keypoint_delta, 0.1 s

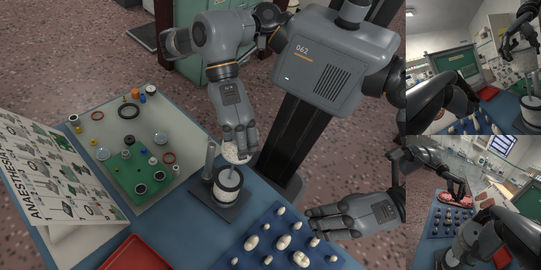R 113 428 348, 20 98 2, 19 -2 -98, 66, tips 16 3 125, 27 85 125, 6 85 124, -13 42 57. L 260 488 201, -55 82 15, 77 44 46, 0, tips 16 -38 123, 24 -49 124, 6 -50 124, -13 -51 121. Base. Camera 723, 6 77 63, 100 -7 0

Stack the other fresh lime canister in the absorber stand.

R500502501503500485498501514t501521500i499486499m500488498r500500500 L500500500t500497499i500498500m500500499r499499500 B500500500
